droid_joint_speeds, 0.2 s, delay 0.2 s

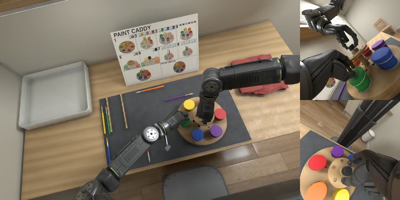R joints 82 27 -109 97 104 -70 -98, 409 -69 139, 25 -7 -97, -93 28 -25, 40, tips 13 13 104, 19 65 106, 6 66 105, -9 34 55, -18 33 50. L joints 24 43 -65 100 120 -14 -83, 416 16 85, 22 -53 -82, -31 76 -58, 4, tips 13 -32 103, 20 -48 105, 5 -48 105, -8 -34 55, -18 -33 50. Torso joints 791. Base. Camera 195 154 894, 40 0 -91, -22 -97 -9

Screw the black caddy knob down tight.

[0.01, 0.01, -0.01, 0.03, -0.04, 0.04, 0.06, 0.74, -0.003, 0.056, 0.000, 0.000, -0.060, 0.000, 0.000, -0.055, 0.000, 0.000, 0.000, 0.000, 0.000, 0.000, 0.000, 0.00, 0.00, 0.00, 0.00, 0.00, 0.00, 0.00, 0.64, 0.000, -0.006, 0.004, 0.000, 0.000, 0.000, 0.000, 0.000, 0.000, 0.000, 0.000, 0.000, 0.000, 0.000, 0.000, 0.000, 0.000, 0.000, 0.00]
